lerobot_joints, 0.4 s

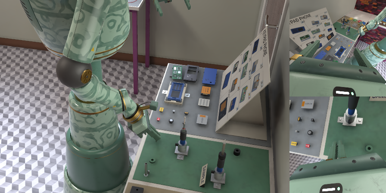R joints -34 13 -23 81 -51 -39 -74, 150 -256 30, 56 -21 -80, -35 -94 0, 5. L joints 27 23 -26 67 129 -102 111, 428 120 306, -14 -90 -41, -97 21 -13, 110. Torso joints 659. Base. Camera -324 -1104 952, 36 71 -61, 89 -45 0
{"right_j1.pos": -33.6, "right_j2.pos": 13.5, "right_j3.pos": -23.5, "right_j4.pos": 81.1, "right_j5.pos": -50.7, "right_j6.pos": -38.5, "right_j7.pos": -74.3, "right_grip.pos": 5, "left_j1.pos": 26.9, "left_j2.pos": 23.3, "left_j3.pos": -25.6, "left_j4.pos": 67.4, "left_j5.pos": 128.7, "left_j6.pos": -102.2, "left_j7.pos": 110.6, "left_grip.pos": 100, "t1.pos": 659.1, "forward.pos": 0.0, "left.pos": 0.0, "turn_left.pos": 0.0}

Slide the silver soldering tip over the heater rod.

{"right_j1.pos": -35.4, "right_j2.pos": 14.5, "right_j3.pos": -23.3, "right_j4.pos": 85.7, "right_j5.pos": -47.0, "right_j6.pos": -40.3, "right_j7.pos": -77.4, "right_grip.pos": 0, "left_j1.pos": 26.8, "left_j2.pos": 23.3, "left_j3.pos": -25.6, "left_j4.pos": 67.4, "left_j5.pos": 128.7, "left_j6.pos": -102.2, "left_j7.pos": 110.7, "left_grip.pos": 100, "t1.pos": 659.1, "forward.pos": 0.0, "left.pos": 0.0, "turn_left.pos": 0.0}
